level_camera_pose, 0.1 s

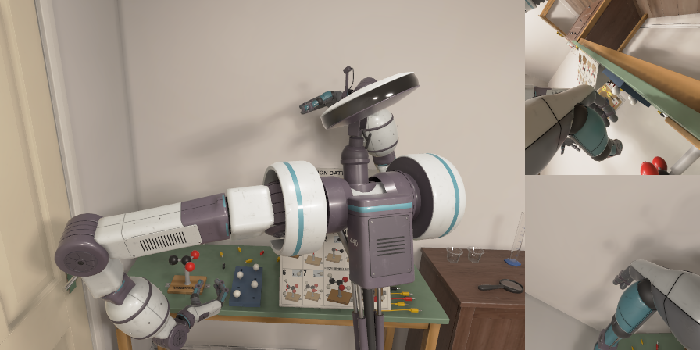R 171 215 1468, -93 38 2, 7 13 99, 119, tips 21 -14 152, 30 130 154, 6 130 155. L -187 824 1153, -9 -26 96, -98 -17 -14, 38, tips 21 -29 153, 34 -87 155, 9 -87 154. Base. Camera 926, 0 32 95, 100 -1 0
R543554617407538502507513599119t500500500i500500500m500500500 L453706538491474596402483486038t500500500i500500500m500500500 B500500500

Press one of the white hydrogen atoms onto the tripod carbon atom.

L460706537502482598400491500038
